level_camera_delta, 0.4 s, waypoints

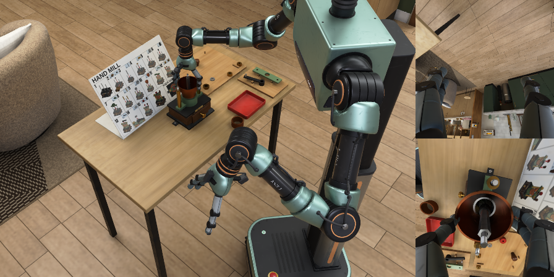R -111 1203 1466, 0 100 0, -89 0 46, 88, tips 0 -54 146, 12 51 147, -12 51 147. L -36 971 665, -43 89 -13, 27 0 -96, 126, tips 0 75 145, 12 -74 147, -12 -74 147. Base. Camera 1382, -2 73 69, 100 2 0

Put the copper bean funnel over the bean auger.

R501505500500500500486t500519500i500485500m500486500 L500500500500500500500 B500500500
